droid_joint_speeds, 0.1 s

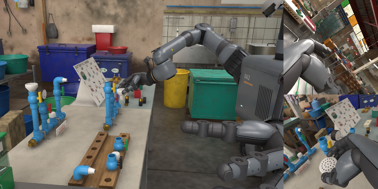R joints 118 97 -118 129 -138 74 -16, 561 -328 182, 78 12 -61, 16 -99 0, 39, tips 16 18 123, 26 74 125, 6 74 125, -13 42 56. L joints -8 39 22 135 -13 -59 139, 496 503 343, 100 0 7, 0 -100 1, 96, tips 17 13 122, 29 -106 123, 6 -107 125, -18 -107 121. Torso joints 548. Base. Camera 595 738 479, -11 -95 -29, -99 10 2

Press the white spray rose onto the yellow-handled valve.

[0.16, 0.72, 0.17, -0.17, 0.26, -0.27, -0.95, 0.75, 0.000, 0.000, 0.000, 0.000, 0.000, 0.000, 0.000, 0.000, 0.000, 0.000, 0.000, 0.000, 0.00, 0.00, -0.01, -0.01, 0.00, 0.00, 0.00, 0.00, 0.000, 0.000, 0.000, 0.000, 0.000, 0.000, 0.000, 0.000, 0.000, 0.000, 0.000, 0.000, 0.000, 0.000, 0.000, 0.00]
